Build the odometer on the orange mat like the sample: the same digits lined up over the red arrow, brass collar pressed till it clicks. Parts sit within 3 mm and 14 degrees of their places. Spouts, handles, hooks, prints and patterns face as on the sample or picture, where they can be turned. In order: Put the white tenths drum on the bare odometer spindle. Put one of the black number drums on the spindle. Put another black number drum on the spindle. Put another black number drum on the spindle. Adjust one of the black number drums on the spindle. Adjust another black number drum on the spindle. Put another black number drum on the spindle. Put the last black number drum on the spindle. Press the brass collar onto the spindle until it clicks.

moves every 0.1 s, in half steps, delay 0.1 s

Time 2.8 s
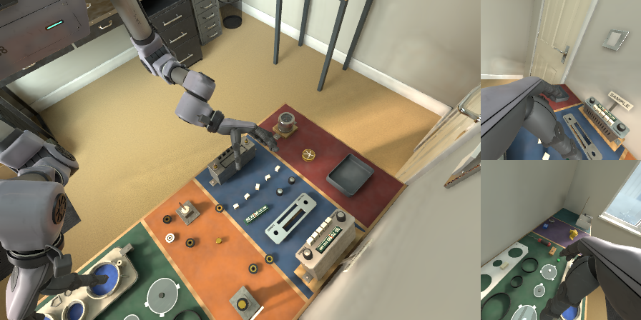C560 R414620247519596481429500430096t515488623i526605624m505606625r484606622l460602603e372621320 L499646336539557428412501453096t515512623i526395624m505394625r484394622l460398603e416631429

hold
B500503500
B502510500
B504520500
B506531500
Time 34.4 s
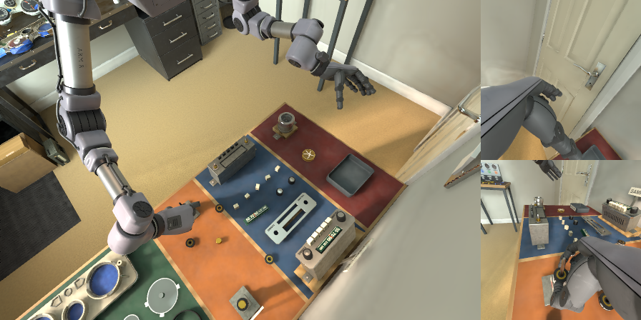C560 R440683312488588546599505516014t516525608i522564610m505543569r488541561l473538555e384618351 L578646386538558428411501454096t515512623i526395624m505394625r484394622l460398603e495631480

Rt500498500i500501500
R500500500t500498500i500501500
R505494496t500494500i501506500
R514486491500502500500t500493500i501509499m500500502r500499502l500499502
R536486479500506500500t500496500m500500504r500499504l500499503
R550492470500514500500t499500500i500504500m500500504r500499504l500499503
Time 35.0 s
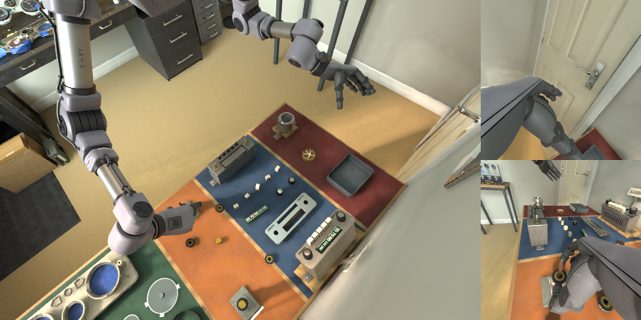C560 R442682312488588546599505515022t516519608i523570610m505543569r489541561l473538555e385618351 L578646386538558428411501454096t515512623i526395624m505394625r484394622l460398603e495631480

R555498466500524500500m500500503r500500503l500500503
R550500467500530500500
R544502471500534500500
R543502472498538499500
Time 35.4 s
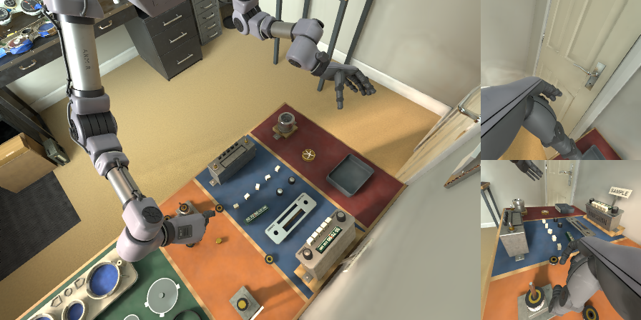C560 R453681305495588547600505500025t515519608i523574610m505543574r489540565l473538559e393619348 L578646386538557428411501454096t515512623i526395624m505394625r484394622l460398603e495631480

R538504476498536499500
R538506476498536499500
R539506474499536502500
R541506476500538500500
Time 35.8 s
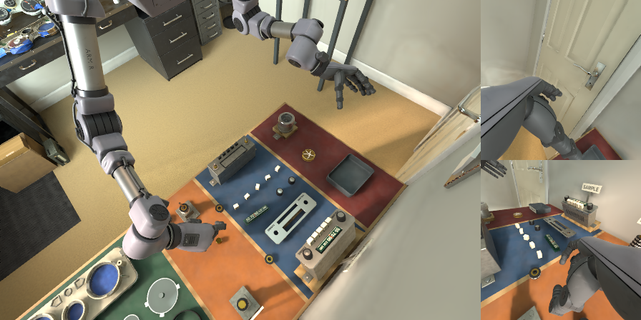C560 R462682299509588546596505473025t515519608i523574610m505543574r489540566l473538560e396621350 L578646386538558428411501454096t515512623i526395624m505394625r484394622l460398603e495631480

R540506477498538499500
R538508479498536499500
R540508477500536500500
R541508476499536502500
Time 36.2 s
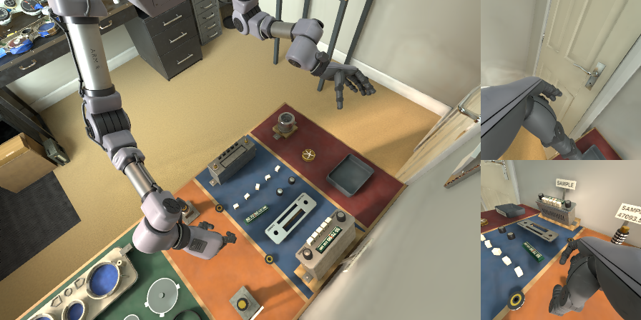C560 R471683293521588542585505447025t515519608i523574610m505543574r489540566l473538560e400623353 L578646386538558428411501454096t515512623i526395624m505394625r484394622l460398603e495631480

R541508476497536500500
R540508477498538499500
R540508477500538500500
R539508474499536502500
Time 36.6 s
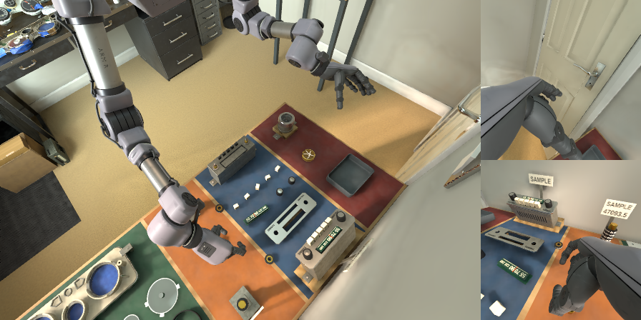C560 R480685288532588535567505426025t515519608i523574610m505543574r489540566l473538560e407626357 L578646386538558428411501454096t515512623i526395624m505394625r484394622l460398603e495631480

R539508474499536502500
R539508474500538500500
R542508474498536499500
R544508471497534500500
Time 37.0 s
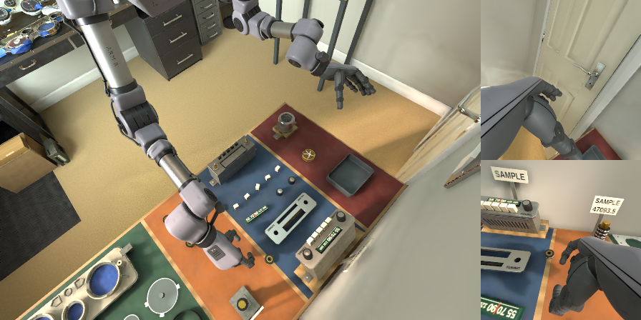C560 R489686282540588526545506411025t515519608i523574610m505543574r489540566l473538560e418627360 L578646386538557428411501454096t515512623i526395624m505394625r484394622l460398603e495631480

R548508469499528502500
R548510469499520502500
R538512476499512502500
R527514488
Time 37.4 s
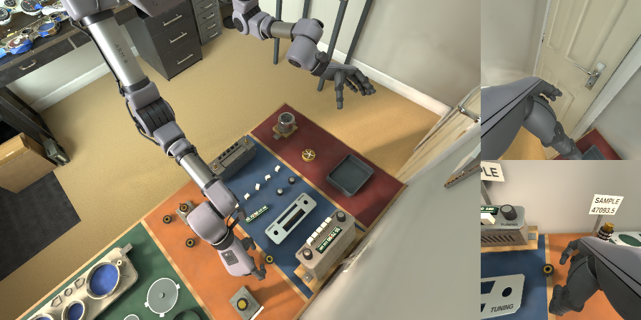C560 R499688275544588516526505403024t515519608i523574610m505543574r489540566l473538560e431625359 L578646386539557428411501454096t515512623i526395624m505394625r484394622l460398603e495631480

R511510496
R504504498
R500502500
hold
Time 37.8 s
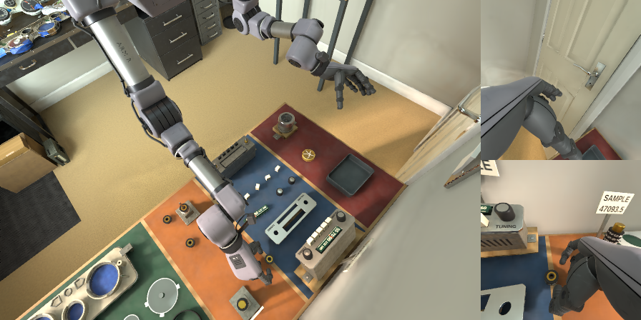C560 R502690273544588515523505403024t515519608i523574610m505543574r489540566l473538560e436623357 L578646386538557428411501454096t515512623i526395624m505394625r484394622l460398603e495631480

hold
R508504503
R515508506
R520512507501500498500
R516514505
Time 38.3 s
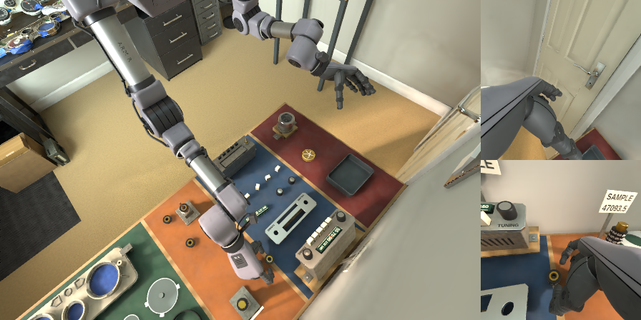C560 R504691274544588515524505403024t515519608i523574610m505543574r489540566l473538560e437622357 L578646386538558428411501454096t515512623i526395624m505394625r484394622l460398603e495631480

R510512503
R506512502
hold
R500502500
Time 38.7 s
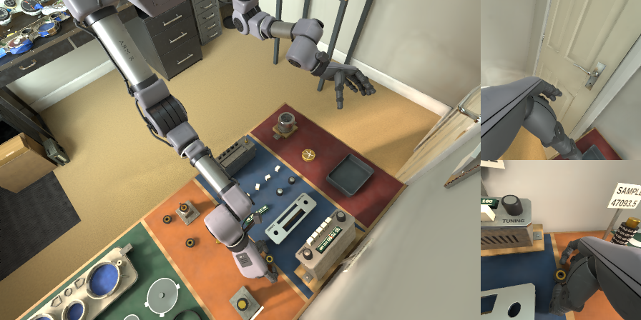C560 R506694275545588515524505403024t515519608i523574610m505543574r489540566l473538560e440621356 L578646386538558428411501454096t515512623i526395624m505394625r484394622l460398603e495631480

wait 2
Rt500504501i499496500
R499504502t500505501i499495500
Rt500505500i499495500
R500504500i500495500
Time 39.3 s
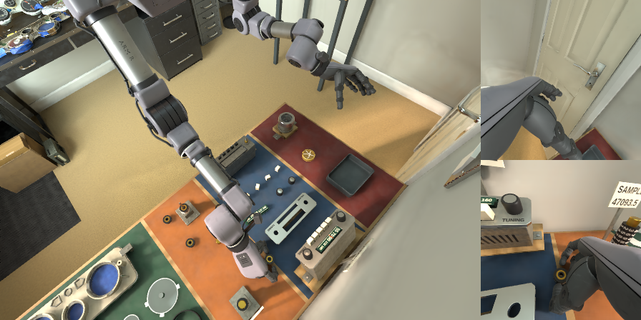C560 R507694274545588515524505403021t516521608i523571610m505543574r489540566l473538560e440621356 L578646386538558428411501454096t515512623i526395624m505394625r484394622l460398603e495631480

Ri500495500
Ri499495500
Rt499502501i499495500
R499502502t499503501i499495500
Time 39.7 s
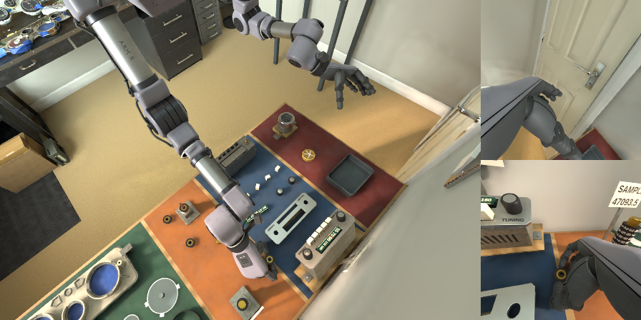C560 R507694274545588516523505403015t516524608i523565610m505543574r489540566l473538560e440621355 L578646386538558428411501454096t515512623i526395624m505394625r484394622l460398603e495631480

R494494505t500501500i500499499l500500499
R483484510i500499498m500500498r500500498l500500498
R463472520m500500497r500500497l500500497
R443466530498496499500t500503499i499496499m500500497
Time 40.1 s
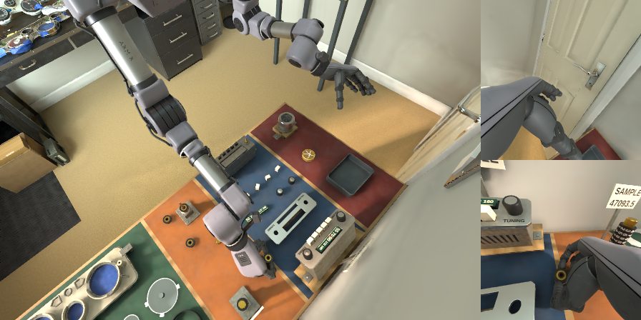C560 R505692275545588515524505403014t516524609i522564610m505543574r489540565l473538559e438622357 L578646386538558428411501454096t515512623i526395624m505394625r484394622l460398603e495631480

R426464542498490499500m500500497r500500497l500501498
R414462548500484500500
R411460548500480500500
R410456550501478498500
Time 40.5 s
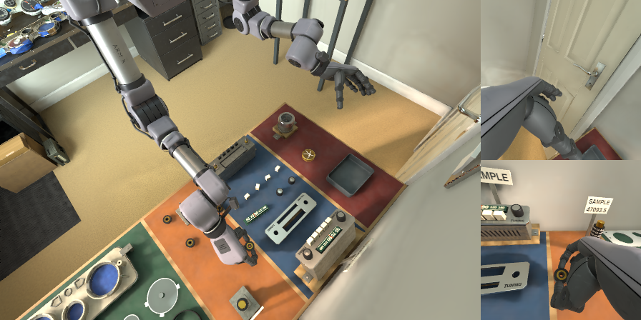C560 R490685284544588517529504404013t515525608i522563610m505543570r489540562l473538556e420629368 L578646386538558428411501454096t515512623i526395624m505394625r484394622l460398603e495631480

R412454551501478498500
R414452551503476500500
R414452551502476501500
R413454550500478500500
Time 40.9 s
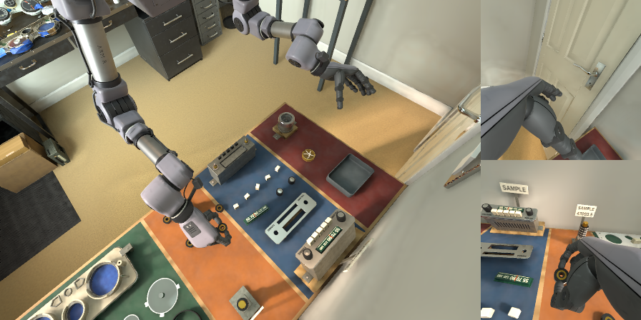C560 R471675295540588524544504410013t515525608i522563610m505543569r489540561l473539556e393628372 L578646386538558428411501454096t515512623i526395624m505394625r484394622l460398603e495631480

R408462549501480498500
R408470546501484498500
R418480539501490498500
R431492536503494500500
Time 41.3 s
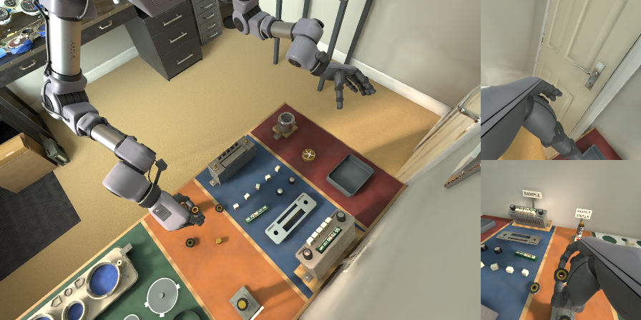C560 R452667306536589529556504417013t515525608i522563610m505543569r489540561l473539556e363614370 L578646386538558428411501454096t515512623i526395624m505394625r484394622l460398603e495631480

R454504525
R471512516
R488510506
R494506501
